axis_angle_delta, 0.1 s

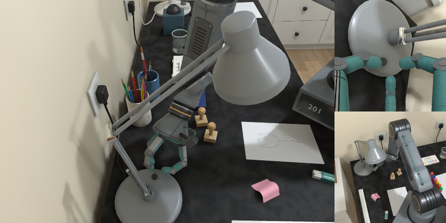R 583 -255 47, 72 13 -68, 49 -79 37, 33, tips 0 -24 133, 21 13 133, -21 13 132. Camera 801 68 624, -47 -55 -69, -73 68 -5

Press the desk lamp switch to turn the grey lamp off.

position: -4.1 -0.8 2.6; rotation: 0.13 -0.20 0.97 0.1; gripper: 4.8; thumb: 0.0 -0.8 0.1; index: 0.7 0.4 0.0; middle: -0.7 0.3 0.1
